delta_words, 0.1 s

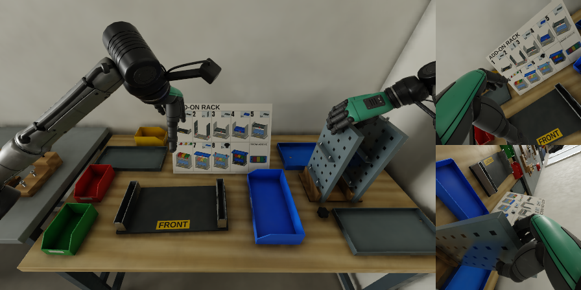R 390 345 493, -4 91 42, -100 0 -8, 40, tips 15 19 124, 21 74 125, 4 74 125, -12 75 122, -28 77 109. L -97 264 373, 0 100 0, 0 0 -100, 96, tips 15 12 123, 21 -106 124, 4 -106 125, -13 -107 122, -28 -104 102. Base. Head 0 38. Camera 633, 0 64 77, 100 0 0

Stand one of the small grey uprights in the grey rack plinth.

R right 0 close 6t500505500i500496500m500495500r500495500l500495500 B500500500 E499500
